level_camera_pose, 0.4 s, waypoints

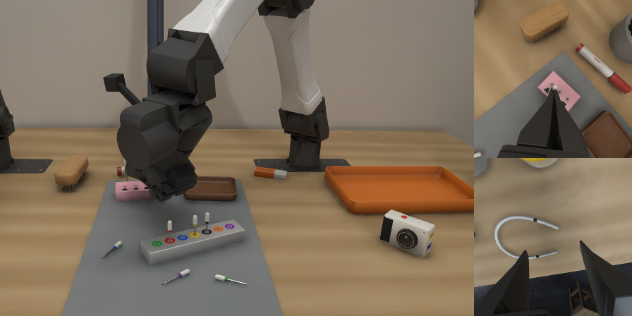R -400 217 464, -3 100 0, 100 3 8, 75. L -158 286 677, -43 80 42, 69 -2 73, 1. Camera 344, 2 36 93, 100 -5 0
R400554366497600500600503508075 L460571419457580542569498573001

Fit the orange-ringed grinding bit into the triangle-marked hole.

L459574421457580542569498573000
